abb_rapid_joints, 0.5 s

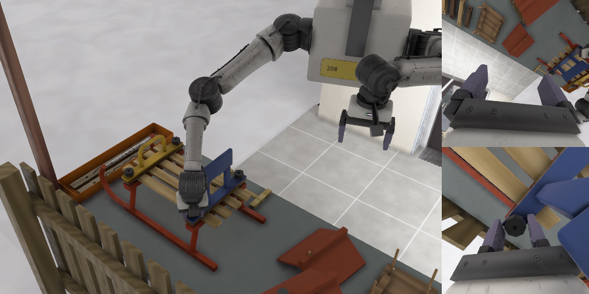R joints 65 39 -86 55 -103 85 -11, 580 -413 205, -24 -13 -96, -47 88 0, 44. L joints 110 16 -95 70 108 -97 54, 599 63 625, 0 0 -100, 0 -100 0, 94. Torso joints 523. Base. Camera 1547 21 1298, -75 -26 -62, -31 95 -2
T_ROB_R: MoveAbsJ [64.8,39.2,-85.5,54.7,-102.7,84.8,-10.8], vmax, fine, tool0;
T_ROB_R: g_MoveTo 44.4;
T_ROB_L: MoveAbsJ [110.3,15.8,-95.0,69.7,108.2,-97.3,54.2], vmax, fine, tool0;
T_ROB_L: g_MoveTo 94.0;
Set_torso [522.9];
Set_base [0.0,0.0,0.0];

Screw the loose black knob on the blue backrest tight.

T_ROB_R: MoveAbsJ [65.4,40.4,-87.7,59.1,-105.9,83.0,-22.7], vmax, fine, tool0;
T_ROB_R: g_MoveTo 23.4;
Set_base [-0.1,-0.1,0.0];
